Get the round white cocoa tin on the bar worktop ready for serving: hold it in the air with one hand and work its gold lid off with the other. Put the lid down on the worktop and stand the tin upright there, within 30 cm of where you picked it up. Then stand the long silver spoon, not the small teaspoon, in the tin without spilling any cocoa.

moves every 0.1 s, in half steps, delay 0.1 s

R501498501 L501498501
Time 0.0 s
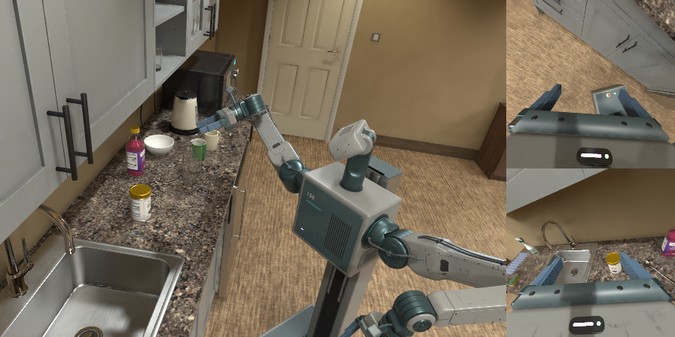C529 R467648579412539473483526595110e525666674 L582712401461592503467483593110e692652411

R501496501e500498500 L501496501
R503488503e500492500 L501488501e500492500
R503478503e500482500 L501478501e501484499
R503466503e500470500 L501466501e501472499
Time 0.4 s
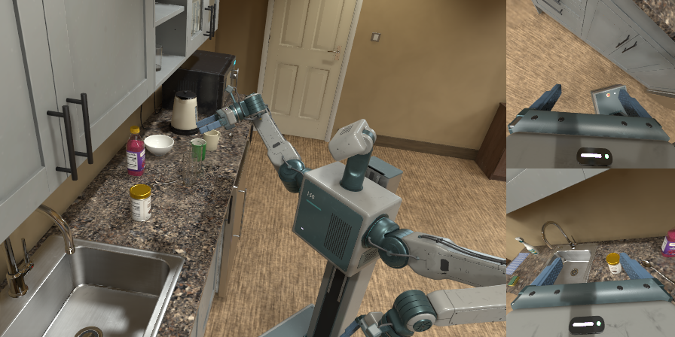C529 R467647579412539473483526595110e525665674 L582711401461592503467483593110e692651411

R503456500e497460500 L503456503e500460500
R503448500e503446500 L501446501e500448500
R503438500e520428502 L501438501e499438504
R503432503e533416503 L501434501e499432507
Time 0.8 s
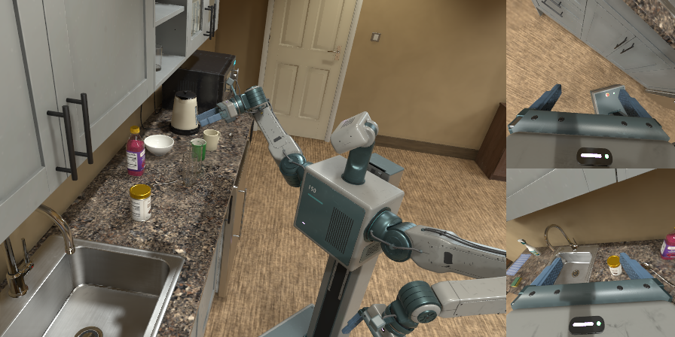C529 R467640578412539473483526595110e525658674 L582703401461592503467483593110e692645411

R503432503e530422503 L503434503e499434507
R503438503e514436502 L504438501e500442503
R503444500e503446500 L501444501e500446500
R501446501e497448500 L500446500e500448500
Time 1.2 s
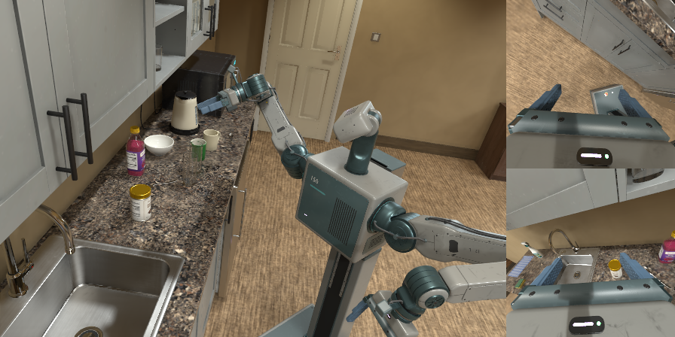C529 R467629579412539473483526595110e530645675 L582692401461592503467484593110e692633412

R501446501e500448500 L499446501e500446500
R501448501e496452499 L501446501e500450500
R503448503e493456499 L503448503e501452499
R503446503e497450500 L503446503e501450499
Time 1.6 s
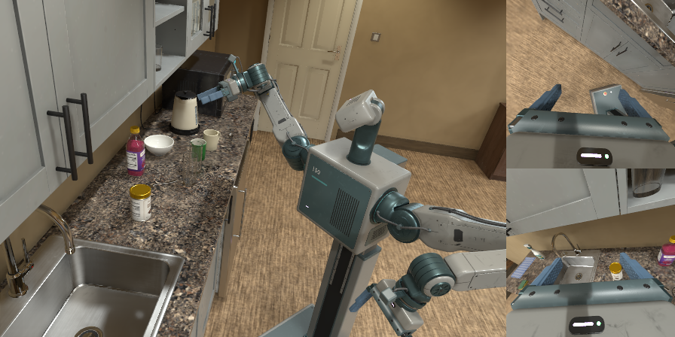C529 R467619579412539473483526595110e529633675 L582682401461592503467483593110e692622412

R501444501e503444500 L501444501e500448500
R501446501e500448500 L501446501e500448500
R501446501e501448501 L501446501e500448500
R503448503e497454500 L501450501e500452500
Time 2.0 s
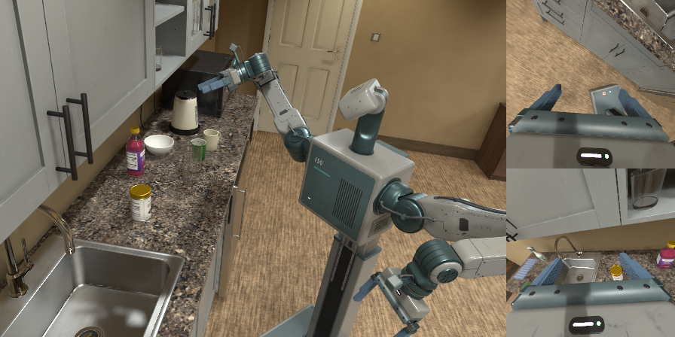C529 R467609579412539473483526595110e529624675 L582673401461592503467483593110e692613412

R503450503e494456500 L501450501e501452499
R504450501e494456500 L501450501e501454499
R503446500e500446500 L501446501e500448500
R501444501e503442500 L501442501e500446500
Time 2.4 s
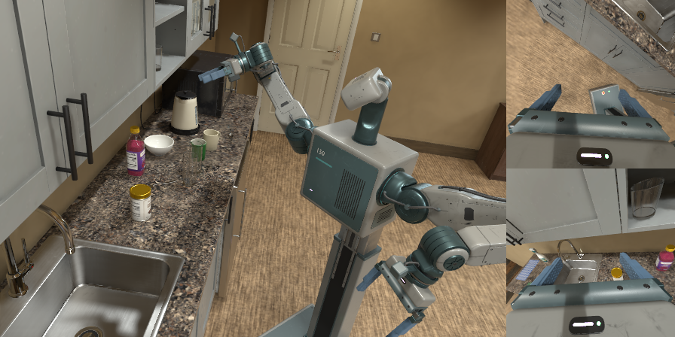C529 R467602579412539473483526595110e529618675 L582665401461592503467483593110e692606412

R501444501e503444500 L503442503e500446500
R503446503e497452500 L503446503e500450500
R503448503e496452499 L503448503e500450500
R503446503e500450500 L501448501e500450500
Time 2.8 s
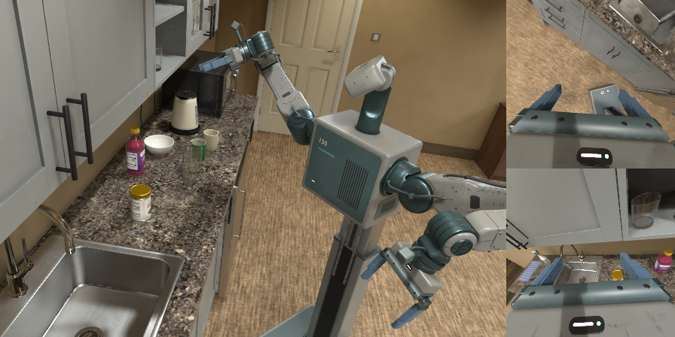C529 R467592579412539473483526595110e529608675 L582656401461592503467483593110e692597412

R501450501e493454499 L501450501e500452497
R501456501e474472498 L501456501e500460494
R503466500e463488496 L501466501e501470493
R501476501e473494497 L501476501e501482496
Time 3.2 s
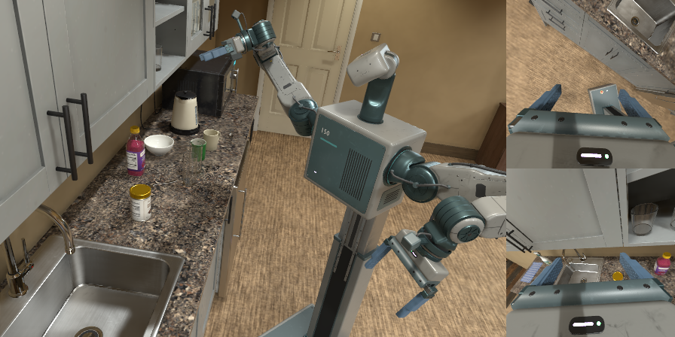C529 R467584579412539473483526595110e528601675 L582648401461592503467483593110e692589411

Re490496499
hold
hold
hold
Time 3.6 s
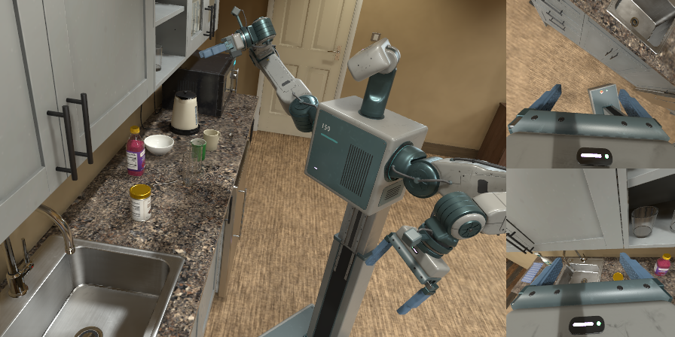C529 R467583578412539473483526595110e524600674 L581646401461592503467483593110e692586411

R500508492498496496500
R493524475498492490500
R484552450499482480500
R480576427497476470500
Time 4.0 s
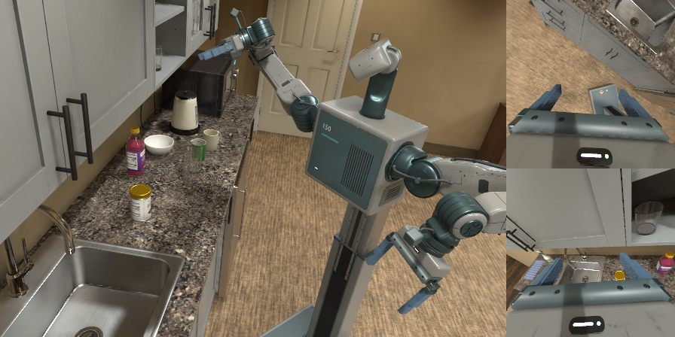C529 R466586575415544469480528594110e522600673 L582646401461592503467483593110e692586411

R481600409493468461500
R486616400490466455500
R497624397484466450500
R506626402481468447500
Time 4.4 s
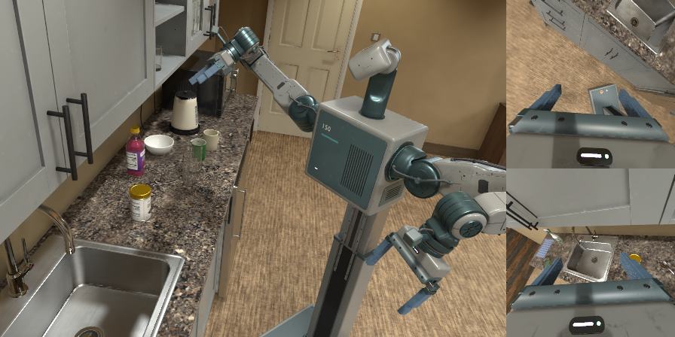C529 R463606558437560452471539587110e510605668 L581646401461592503467483593110e692586411

R519620409478470444500e434566469
R526614415475474444500e441576470
R531604422472478445500e455568472
R534594428469484445500e467558480
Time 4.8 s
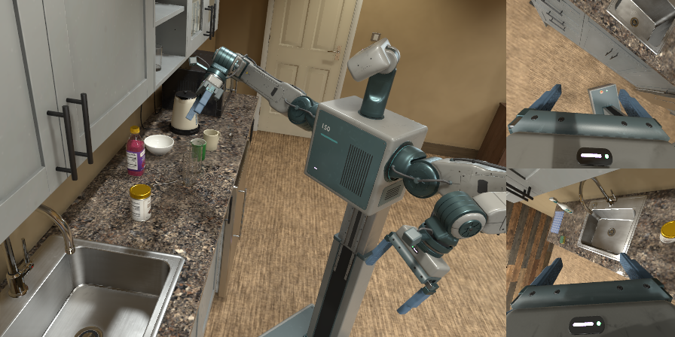C529 R465624543464568436473558577110e501614664 L581646401461592503467483593110e692586411

R534584433468488443500e484534491
R530574441465494443500e491512495
R525564447464500442500e500504497
R521558454461506442500e494500497
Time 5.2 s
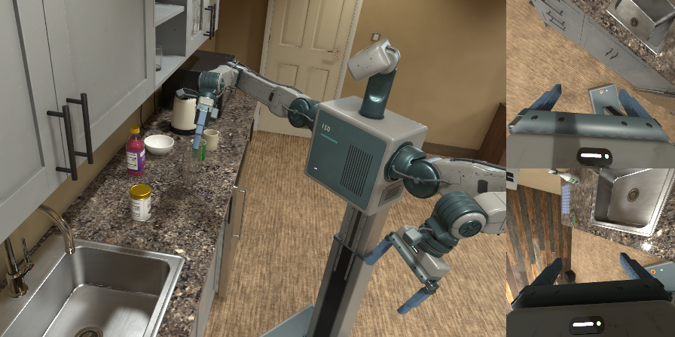C529 R470640531492561421492578562110e497622661 L581646401461592503467483593110e692587411

R511550461459512441500e494512497
R502544469461516442500e499560499 Le499498499
R489536476459522444500e499584499
R478532483461526445500
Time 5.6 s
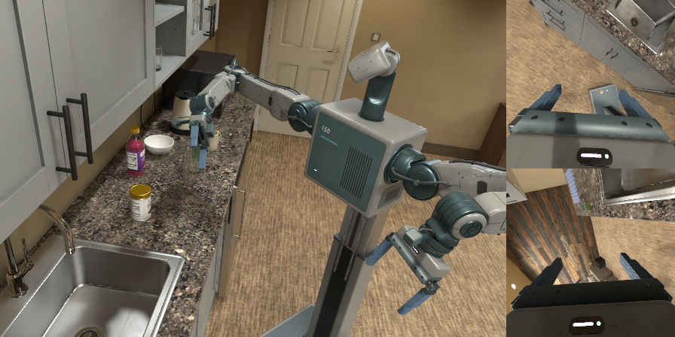C529 R472649524504541409526588541110e496625661 L582646401461592503467483593110e692586412

R464536492462532446500
R455532499464536448500
R445534509468542449500
R438536517470544450500
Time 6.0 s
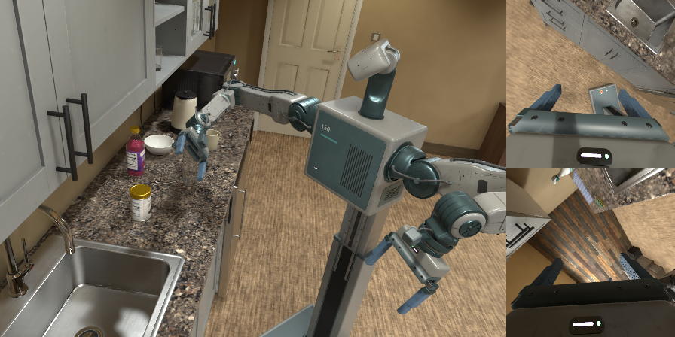C529 R465655522495519402559580512110e498641661 L581646401461592503467483593110e692586411

R429542527474548452500
R426546533477548454500
R439542534484540464500
R459530527489528476500
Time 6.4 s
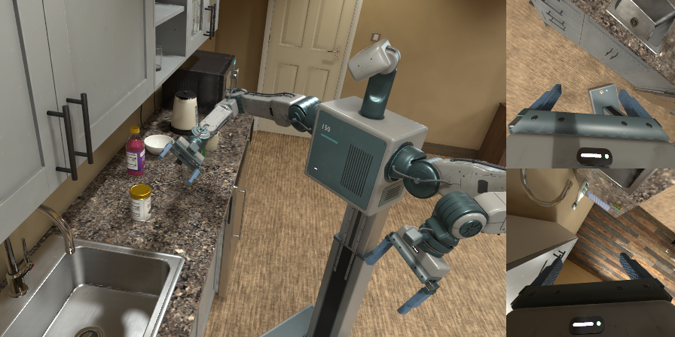C529 R452663526471508404578559481110e503650662 L582646401461592503467483593110e692586411

R473520524492520485500
R477514522495518487500e504500504 Le499500501
R478514521495518487500
R478518521495516487500
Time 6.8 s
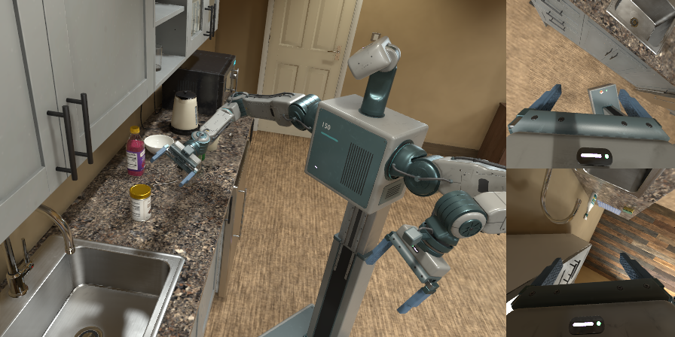C529 R447667530460507409581549468110e506654662 L581646401461592503467483593110e692587410

R469524528492522482500
R451544547490536472500
R436564566490550464500
R431580581493556458500
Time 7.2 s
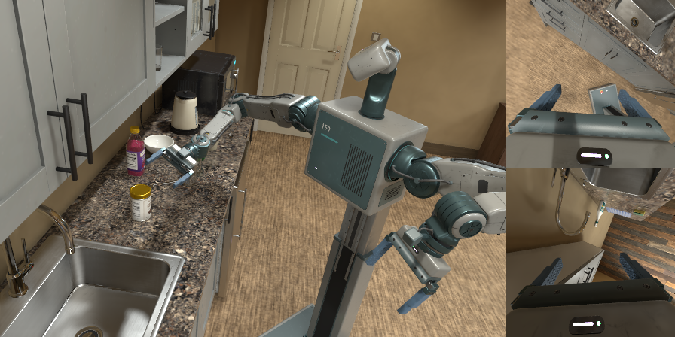C529 R440673535446509416580537453110e507655663 L581646401461592503467483593110e692586411

R436586590494558456500
R445590596497560456500
R455592600498560455500
R465596601501560455500
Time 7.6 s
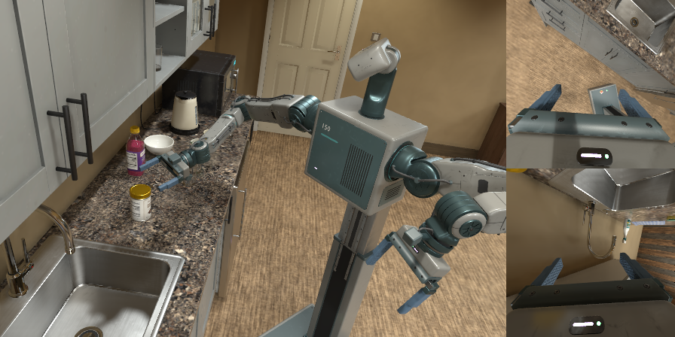C529 R428688550424523439565515426110e510659663 L582646401461592503467483593110e692586411

R476596603504558455500
R487594602505556453500
R501588599507554454500
R509580590507550454500
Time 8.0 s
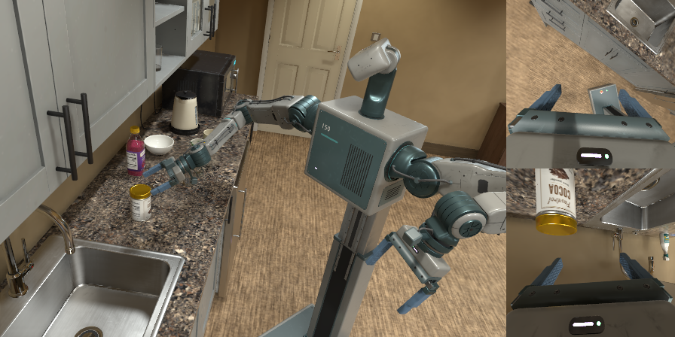C529 R424706568418546467538502407110e513663664 L581646401461592503467483593110e692586411

R516566574507542460500
R516544553506530470500
R516526533505518480500
hold
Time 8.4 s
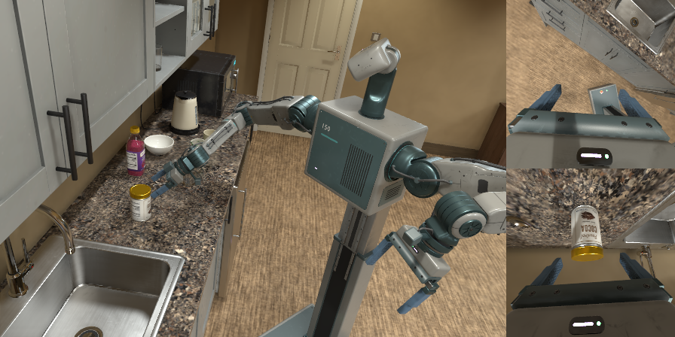C529 R426717580425565488515499401110e513664663 L581646401461592503467483593110e692586411

R503502508
hold
R501498501
hold
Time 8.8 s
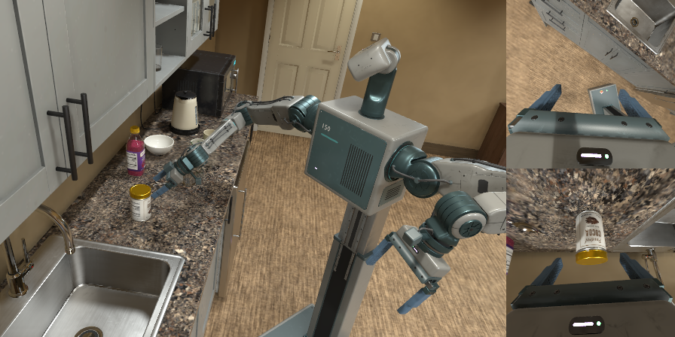C529 R427718582426567490513500401110e513664663 L581646401461592503467483593110e692586411

R499500501
R492506500
R479518499
R464532497
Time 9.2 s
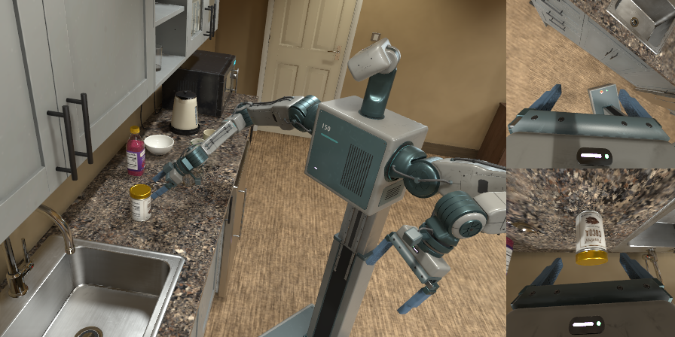C529 R426719582426567490513500401110e513665663 L582646401461592503467483593110e692586411

R455542496
R453550495
R457550496
R460550496
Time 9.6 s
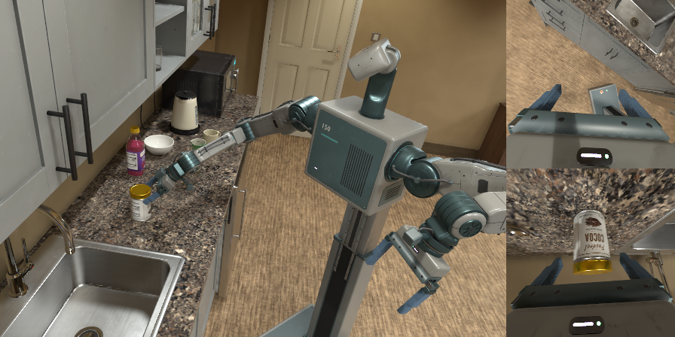C529 R418727581427567490513500401110e517680655 L581646401461592503467483593110e692586411

R467542497
R476532497
R486520498
hold
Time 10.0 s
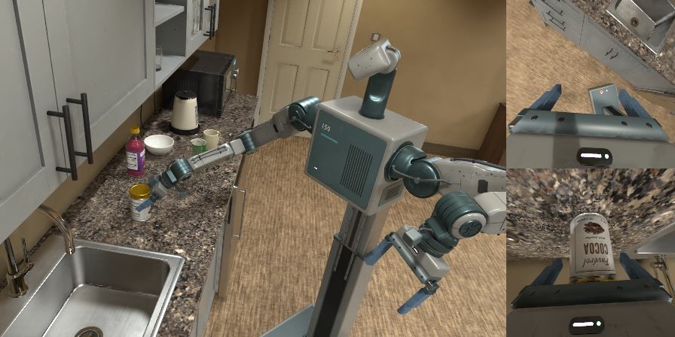C529 R412734580426567490513500401110e519691647 L581646401461592503467483593110e692586411

hold
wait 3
R501496501
R503494503
hold
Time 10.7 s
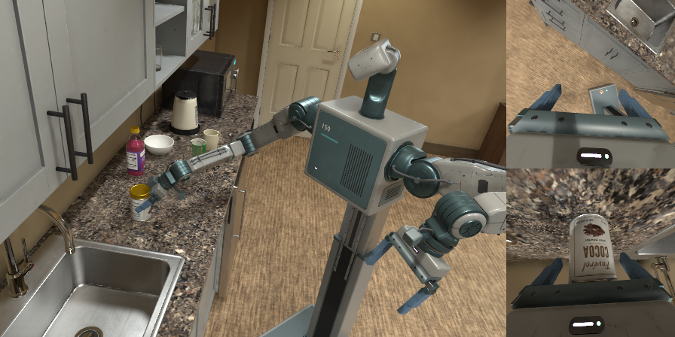C529 R411735580426567490513500401110e519693646 L581646401461592503467483593110e692586411

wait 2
R501498501500500500460
R501498501500500500460
R501498501500500500460
hold
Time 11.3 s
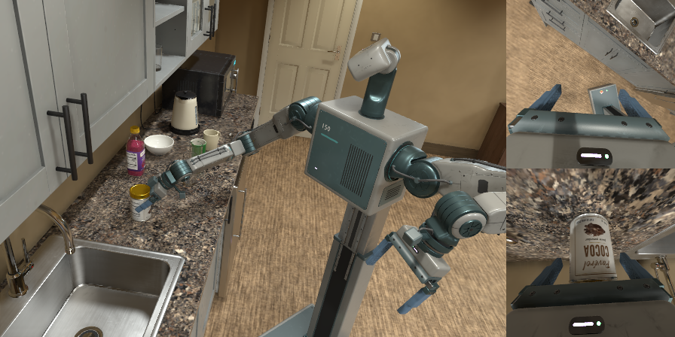C529 R412735580426567490513500401109e519692646 L581646401461592503467483593110e692586411

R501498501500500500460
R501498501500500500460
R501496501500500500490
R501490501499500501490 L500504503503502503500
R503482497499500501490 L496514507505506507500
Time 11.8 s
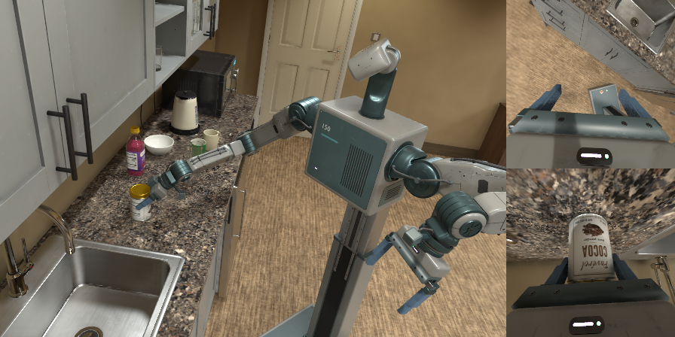C529 R412735580426567491513500401076e519692646 L582646401461592503467483593110e692586411

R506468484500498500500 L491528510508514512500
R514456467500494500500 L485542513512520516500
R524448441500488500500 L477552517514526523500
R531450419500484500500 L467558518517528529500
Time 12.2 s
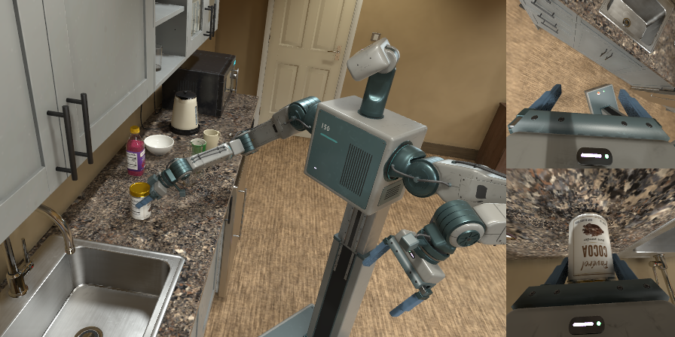C529 R412731578427567489514500401077e518691646 L579650403456590509475478594110e694599406

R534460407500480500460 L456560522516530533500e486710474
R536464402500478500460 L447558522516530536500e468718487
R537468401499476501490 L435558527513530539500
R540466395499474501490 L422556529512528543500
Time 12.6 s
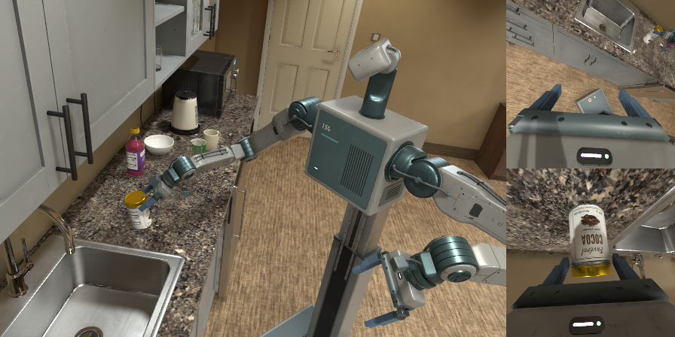C529 R418723561429567481526500404082e518700636 L571662406442576529500465594110e689644401

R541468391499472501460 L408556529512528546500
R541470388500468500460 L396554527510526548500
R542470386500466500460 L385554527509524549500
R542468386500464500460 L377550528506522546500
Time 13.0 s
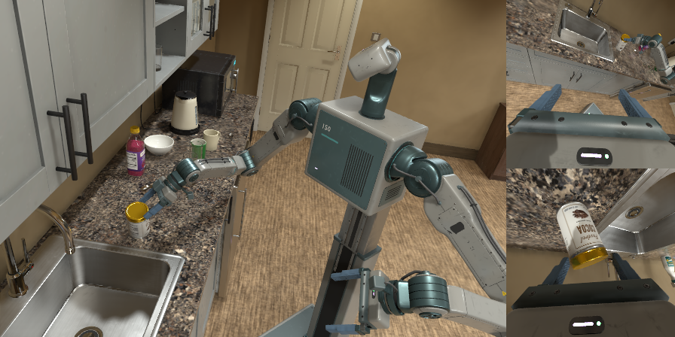C529 R424718544432567470540500408072e519708625 L557671410431559543523462590110e675675407

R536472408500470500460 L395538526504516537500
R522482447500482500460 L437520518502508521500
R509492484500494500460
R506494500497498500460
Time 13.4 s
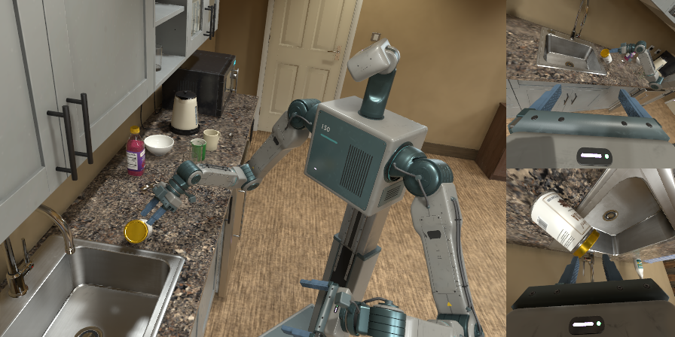C529 R430714526439567459556501417044e520714610 L538679414425540552541466585110e651701419

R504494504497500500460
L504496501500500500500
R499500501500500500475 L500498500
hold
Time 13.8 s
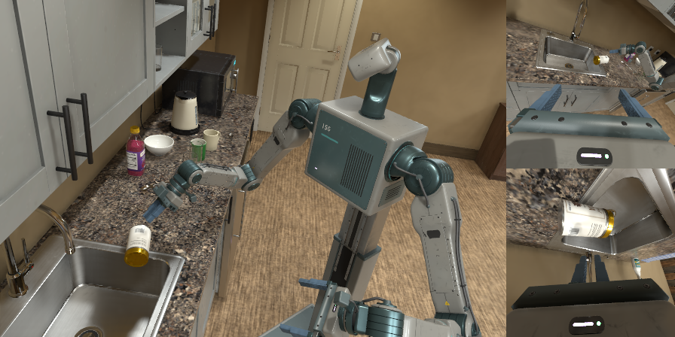C529 R431714527439567458557500417000e520714611 L539678414424540552541466585110e651701419

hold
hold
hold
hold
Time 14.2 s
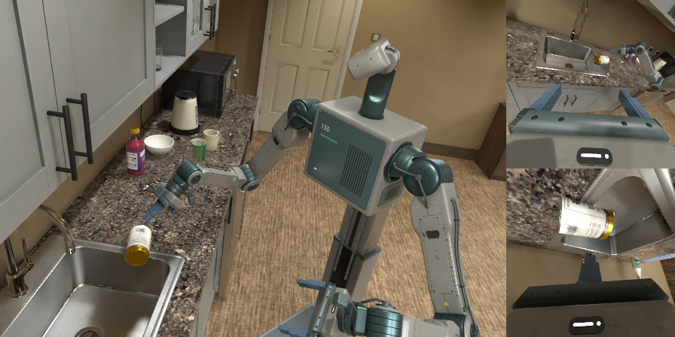C529 R430714527439567458557500418000e520714611 L538678414424540552541466585110e651701419

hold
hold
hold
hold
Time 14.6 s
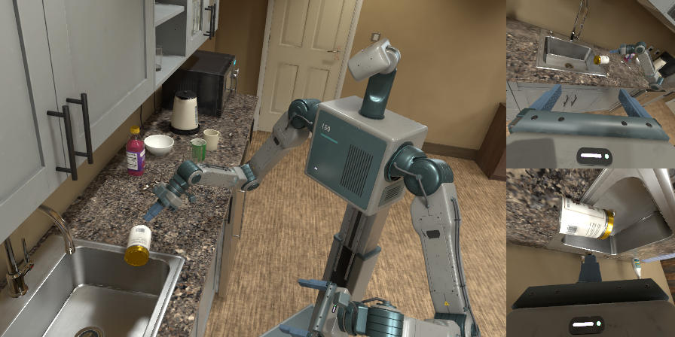C529 R430714527439567458557500418000e520714611 L538678414424540552541466585110e651701419

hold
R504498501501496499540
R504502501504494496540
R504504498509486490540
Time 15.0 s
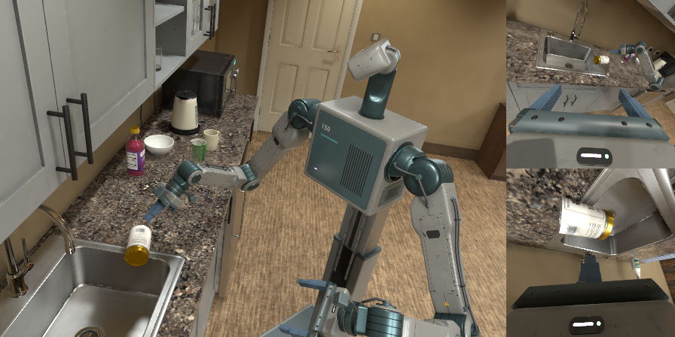C529 R431714527440568457558500419000e520714611 L538678414424540552541466585110e651701419

R503508497512482484540
R495510493516476480540
R488508489520472478540
R477506484522468479540
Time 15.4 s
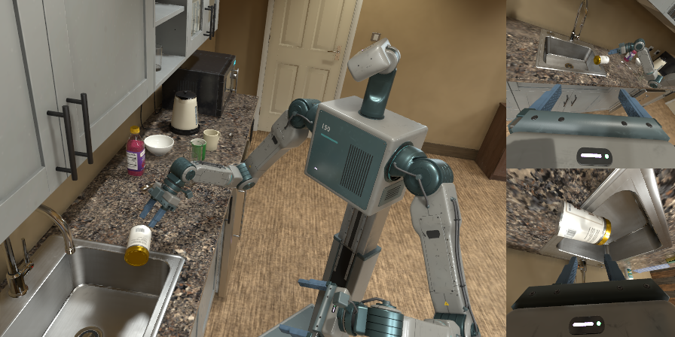C529 R430716526451576457566500425060e516712609 L538678414424540552541466585110e651701419

R467504480522468479539
R457502476523468481500
R451500474523470481500
R445498471523470483500
